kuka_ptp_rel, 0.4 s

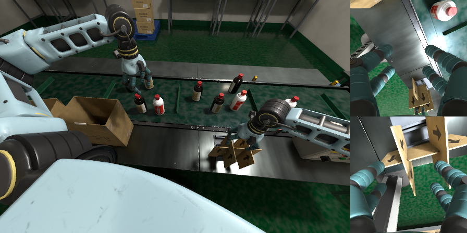R joints 95 44 -110 113 -93 73 -26, 418 -144 984, -1 0 -100, 9 -100 0, 68, tips 19 -41 131, 19 43 131, -19 42 131, -19 -43 131. L joints 124 76 -113 116 -79 96 31, 407 331 1142, 0 0 -100, 99 -14 0, 44, tips 19 30 131, 19 -30 131, -19 -30 131, -19 30 131. Torso joints 796. Base. Head 25 56. Camera 118 31 1484, 51 24 -83, 42 -91 0

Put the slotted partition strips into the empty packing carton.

R: PTP_REL {A1 -0.46, A2 1.58, A3 0.57, A4 -0.12, A5 -0.02, A6 0.23, A7 17.85}
R: GRIP(40.7)
R: SET_thumb({thumb_x 0.0, thumb_y 7.2, thumb_z 0.2})
R: SET_index({index_x 0.0, index_y -10.1, index_z 0.1})
R: SET_middle({middle_x 0.0, middle_y -9.3, middle_z 0.1})
R: SET_ring({ring_x 0.0, ring_y 10.1, ring_z 0.1})
L: GRIP(43.4)
